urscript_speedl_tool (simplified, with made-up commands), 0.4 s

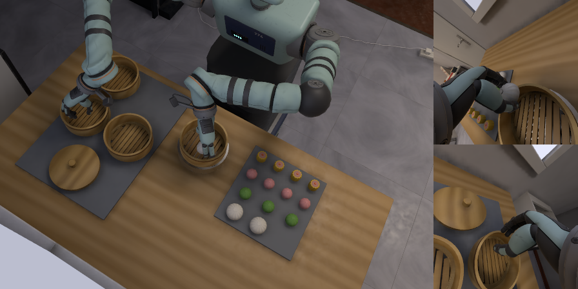R -336 988 578, 2 100 1, -96 2 -26, 28, tips 13 19 104, 18 59 105, 4 60 105. L 33 991 481, 1 100 0, -29 1 96, 35, tips 13 -15 104, 17 -63 105, 3 -63 105. Base. Camera 1916, 6 89 44, 100 -7 0

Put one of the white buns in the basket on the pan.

right: speedl(in_tool([-0.044, 0.077, 0.022, 0.00, 0.01, 0.02]), a=5)
right: rq_move(166)
right: set_thumb([0.000, 0.000, 0.000])
right: set_index([0.000, 0.000, 0.000])
right: set_middle([0.000, 0.000, 0.000])
left: speedl(in_tool([0.056, 0.111, 0.071, -0.01, -0.01, -0.16]), a=5)
left: rq_move(191)
left: set_thumb([0.000, 0.000, 0.000])
left: set_index([0.000, 0.000, 0.000])
left: set_middle([0.000, 0.000, 0.000])
set_base([0.000, 0.000, 0.000])
